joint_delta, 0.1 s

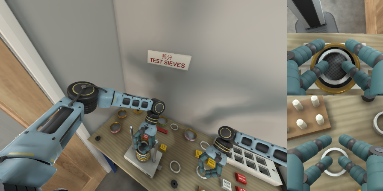R joints 80 54 -112 87 120 -79 -35, 362 -240 63, -53 31 -79, 51 86 0, 9, tips 18 -12 131, 19 13 131, -19 12 131, -19 -12 131. L joints 95 18 -113 87 124 -95 -44, 352 87 161, -59 18 -79, 28 96 0, 27, tips 19 22 131, 19 -22 131, -19 -18 130, -19 18 130. Torso joints 746. Base. Camera 138 21 660, 77 20 -61, 25 -97 0

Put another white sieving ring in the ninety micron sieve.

R500500500500500500500499t500500499i500500499m500500500r500500500 L498498499496498500498499i500500500m500453498r500547498 B500500500
